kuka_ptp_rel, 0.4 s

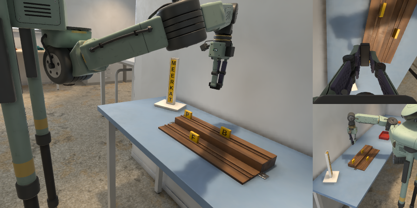R joints 51 109 -80 90 -71 99 -73, 751 -30 980, 0 0 -100, -90 -43 0, 18. Torso joints 618. Base. Camera 248 -659 1127, 36 88 -32, 93 -36 6

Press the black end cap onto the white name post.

PTP_REL {A1 -9.95, A2 3.61, A3 1.64, A4 -3.11, A5 3.35, A6 2.53, A7 3.56}
GRIP(0.5)
